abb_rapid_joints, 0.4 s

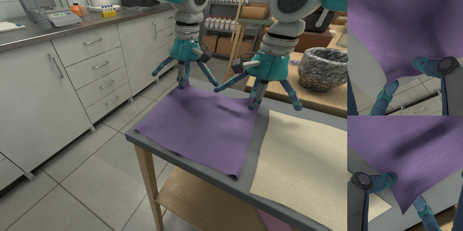R joints 72 29 -79 72 81 -76 69, 514 -117 889, 0 2 -100, 98 -20 -1, 28, tips 0 -21 123, 94 0 111, 0 21 123, -96 0 108. L joints 79 8 -82 31 -91 75 -148, 577 70 890, 0 1 -100, -100 10 0, 28, tips 0 21 123, 94 0 110, 0 -21 123, -96 0 108. Torso joints 523. Base. Head 11 41. Camera 159 17 1124, 73 15 -66, 20 -98 0
T_ROB_R: MoveAbsJ [72.0,29.1,-78.8,71.7,80.8,-75.6,68.6], vmax, fine, tool0;
T_ROB_R: g_MoveTo 28.0;
T_ROB_R: Set_thumb [0.0,-20.7,123.0];
T_ROB_R: Set_index [93.9,0.0,110.6];
T_ROB_R: Set_middle [0.0,20.7,123.2];
T_ROB_R: Set_ring [-95.9,0.0,108.4];
T_ROB_L: MoveAbsJ [79.2,7.8,-81.6,31.2,-91.1,75.1,-147.5], vmax, fine, tool0;
T_ROB_L: g_MoveTo 27.9;
T_ROB_L: Set_thumb [0.0,20.6,123.3];
T_ROB_L: Set_index [94.5,0.0,110.1];
T_ROB_L: Set_middle [0.0,-20.7,123.0];
T_ROB_L: Set_ring [-96.0,0.0,108.4];
Set_torso [522.8];
Set_base [0.0,0.0,0.0];
Set_head [11.5,41.3];

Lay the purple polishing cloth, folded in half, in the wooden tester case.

T_ROB_R: MoveAbsJ [75.3,31.6,-78.2,75.9,83.4,-78.2,70.6], vmax, fine, tool0;
T_ROB_R: Set_thumb [0.0,-21.0,122.9];
T_ROB_R: Set_index [96.7,0.0,107.9];
T_ROB_R: Set_middle [0.0,20.6,123.2];
T_ROB_L: MoveAbsJ [82.0,13.2,-81.0,41.0,-90.4,78.2,-142.6], vmax, fine, tool0;
T_ROB_L: Set_thumb [0.0,21.1,123.6];
T_ROB_L: Set_index [96.8,0.0,107.9];
T_ROB_L: Set_middle [0.0,-20.9,123.0];
T_ROB_L: Set_ring [-95.9,0.0,108.5];
Set_head [11.4,41.3];
